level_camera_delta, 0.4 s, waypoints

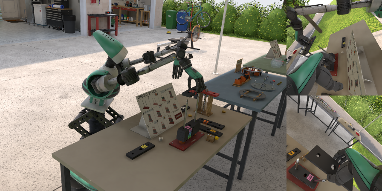R 337 525 1468, 3 100 2, 83 -1 -56, 50, tips 15 13 124, 21 79 125, 5 78 126, -12 77 122, -28 75 109. L 257 548 1809, -3 100 1, 21 0 98, 76, tips 15 -1 125, 21 -92 126, 4 -92 125, -13 -92 122, -28 -94 108. Base. Camera 907, 2 37 93, 100 -5 0

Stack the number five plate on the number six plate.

R498496501500500500485t502539489i500479496m500487496r500495499l500500500 L499499501500500500501t500501500i500500500m500500500r500500500l500500500 B521530499
